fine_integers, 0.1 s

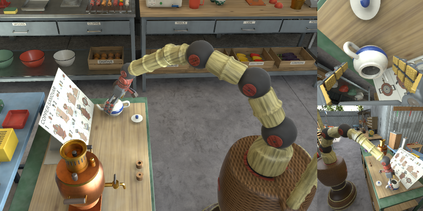R 772 -380 67, 36 -13 -93, 36 93 1, 132. Camera 458 771 1072, 4 -76 -65, -100 -8 3
77172,-37960,6659,5016,27097,-885,13200

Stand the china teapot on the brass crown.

77789,-38095,5126,5002,27056,-904,13200
